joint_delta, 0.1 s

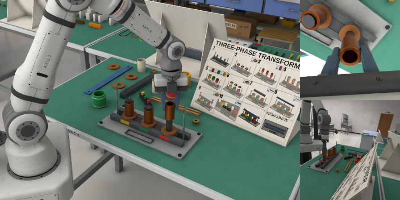R joints -11 22 110 0 48 -69, 534 93 942, 0 0 -100, 98 -18 0, 36. Torso joints 455. Base. Camera 211 -916 1620, 20 83 -52, 97 -24 0

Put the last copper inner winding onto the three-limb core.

R500524515500461501490
